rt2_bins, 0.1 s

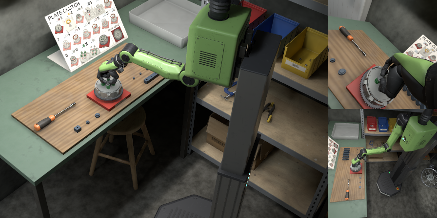R 554 -162 965, 1 0 -100, 100 -2 1, 0, tips 15 35 107, 21 54 109, 6 45 70, -10 41 62. Base. Camera -223 1238 2317, 24 -68 -69, -93 -37 4

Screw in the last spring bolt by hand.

0 128 128 128 128 128 128 254 128 128 128 128 128 128 128 128 128 128 128 128 128 128 128
